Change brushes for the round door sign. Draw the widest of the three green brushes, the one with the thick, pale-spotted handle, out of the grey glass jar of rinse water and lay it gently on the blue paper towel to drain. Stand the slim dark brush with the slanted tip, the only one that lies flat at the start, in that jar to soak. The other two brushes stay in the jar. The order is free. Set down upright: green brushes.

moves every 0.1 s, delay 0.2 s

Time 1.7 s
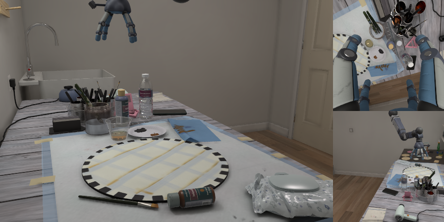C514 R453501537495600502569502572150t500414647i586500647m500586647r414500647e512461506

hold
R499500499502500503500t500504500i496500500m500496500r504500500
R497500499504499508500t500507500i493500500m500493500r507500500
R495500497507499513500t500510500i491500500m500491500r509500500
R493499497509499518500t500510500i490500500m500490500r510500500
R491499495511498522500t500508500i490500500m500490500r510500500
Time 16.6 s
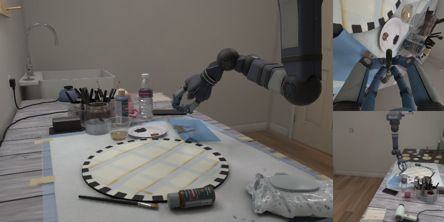C514 R515565509446574541474439575016t500485646i516500646m500517646r484500645e583531434

R519525509498493489500
R512521505498495492500
R508516503499497495500
R504512500499498497500
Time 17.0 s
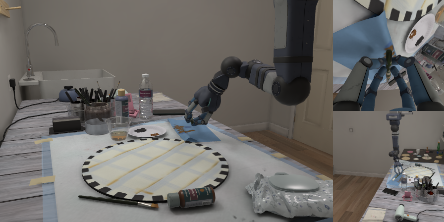C514 R525577512456583534456447572016t500485646i516500646m500517646r484500645e580532439

R501509500
Rr506503498
R500502499
hold
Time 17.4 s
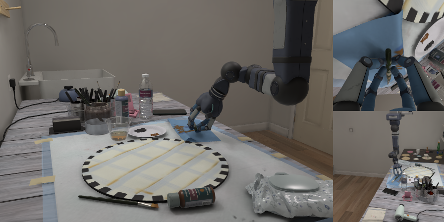C514 R527582513458585532452449572016t500485646i516499646m501517646r484500645e580532438

hold
hold
hold
hold
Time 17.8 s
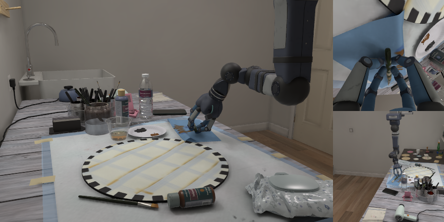C514 R527582512458585532452449572016t500484646i516499646m501516646r484500645e580532438

R500499500t500503499i497498499m498497499r503501499
Rt500499500i499500500m500499500r501500500
R500498501i501500500m500501500r499500500
R500497500
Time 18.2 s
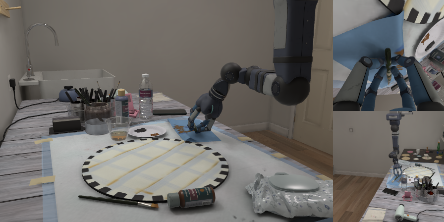C514 R527582512458585532453449572017t500484646i517499646m501517646r484499646e580532438

R500497500t500499500i501500500m499502500r499501500
R500497500i501500500r498501500
Rt500494500i505499500m499506500r494501500
Rt500492500i507500500m499508500r491501500
